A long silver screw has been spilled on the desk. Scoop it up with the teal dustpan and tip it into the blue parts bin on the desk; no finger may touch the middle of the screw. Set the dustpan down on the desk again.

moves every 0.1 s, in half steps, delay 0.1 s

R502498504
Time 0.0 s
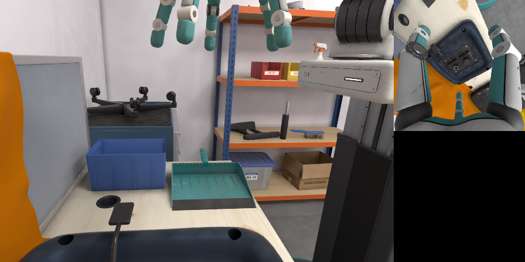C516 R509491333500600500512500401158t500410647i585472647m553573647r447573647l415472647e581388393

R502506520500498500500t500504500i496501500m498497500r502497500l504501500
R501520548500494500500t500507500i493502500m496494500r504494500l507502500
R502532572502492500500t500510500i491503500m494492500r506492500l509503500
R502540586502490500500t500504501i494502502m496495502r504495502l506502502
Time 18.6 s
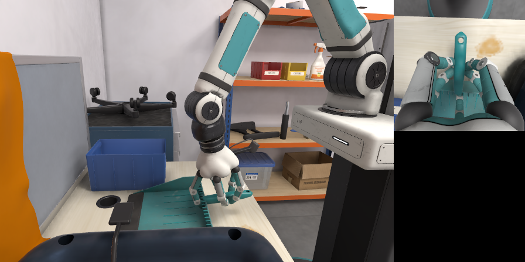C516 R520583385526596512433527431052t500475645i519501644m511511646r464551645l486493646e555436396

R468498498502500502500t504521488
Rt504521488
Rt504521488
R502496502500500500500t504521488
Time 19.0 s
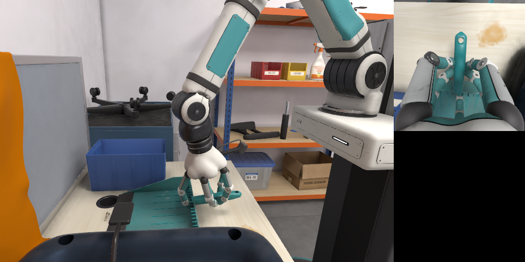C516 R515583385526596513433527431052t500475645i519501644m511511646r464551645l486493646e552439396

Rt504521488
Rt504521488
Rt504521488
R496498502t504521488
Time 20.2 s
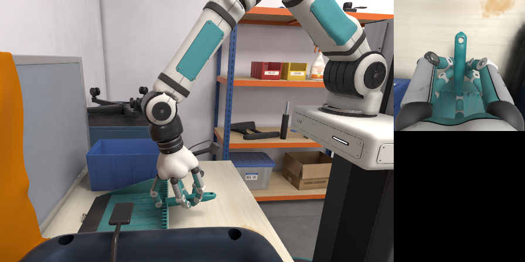C516 R495584383527596510433526430052t500475645i519501644m511511646r464551645l486493646e543448396

R447496496t504521488
R451496495t504521488
R466498498t504521488
R478498498t504521488
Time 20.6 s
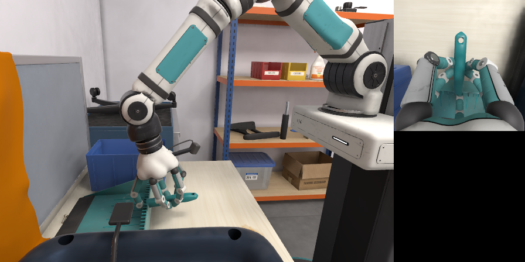C516 R485584382527596510433526431052t500475645i519501644m511511646r464551645l486493646e539452396

R490498499t504521488
R498498500t504521488m462478463
Rt504521488
Rt504521488
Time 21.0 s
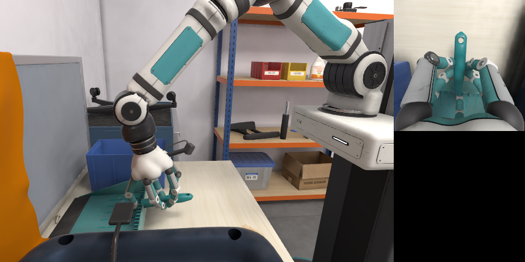C516 R483584381526596510433526431052t500475645i519501644m511511646r464551645l486493646e538454396

Rt504521488
Rt504521488
R500498502t504521488
R494496501t504521488
R486496500t504521488
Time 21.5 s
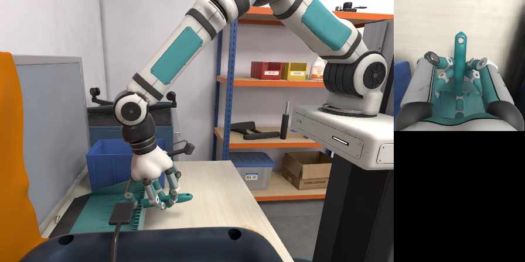C516 R482584381526596510433526431052t500475645i519501644m511511646r464551645l486493646e538454396

R484498500t504521488
R484498500t504521488
R488496499t504521488
R494500501t504521488
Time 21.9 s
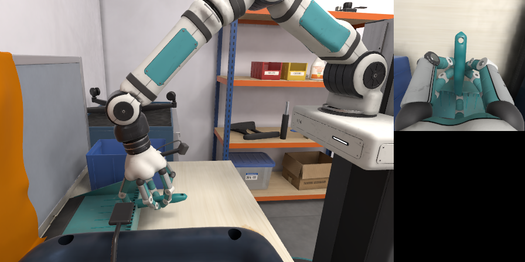C516 R478584381527596510433526430052t500475645i519501644m511511646r464551645l486493646e536457395

R500506502501500506500t504521488
R506512503499500512500t504521488
R510508503498500516500t504521488
R510502503498500518500t504521488
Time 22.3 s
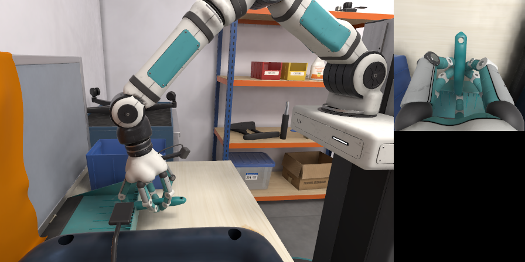C516 R479587381520598509431520430052t500475645i519501644m511511646r464551645l486493646e538455396

R508500501496500523500t504521488
R506502501497500525500t504521488
R504504502497500525500t504521488
R502504502497500525500t504521488
